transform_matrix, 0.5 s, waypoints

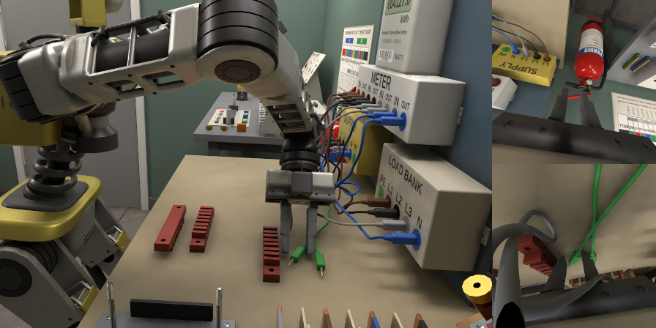R 426 -238 17, -5 -59 -81, 100 -8 0, 28. L 482 327 266, 64 -5 -77, 8 100 0, 22. Base. Camera 306 -764 334, 5 95 -32, 100 -4 4
right matrix: 0.065 0.997 -0.052 0.426 0.806 -0.083 -0.586 -0.238 -0.588 -0.004 -0.809 0.017; gripper: 0.028
left matrix: -0.764 0.078 0.641 0.482 0.059 0.997 -0.050 0.327 -0.643 0.000 -0.766 0.266; gripper: 0.022
base: 0.000 0.000 0.000

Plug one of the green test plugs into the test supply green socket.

right matrix: 0.041 0.999 -0.034 0.425 0.808 -0.053 -0.587 -0.239 -0.588 -0.004 -0.809 0.034; gripper: 0.000
left matrix: -0.764 0.078 0.641 0.483 0.060 0.997 -0.050 0.327 -0.643 0.000 -0.766 0.266
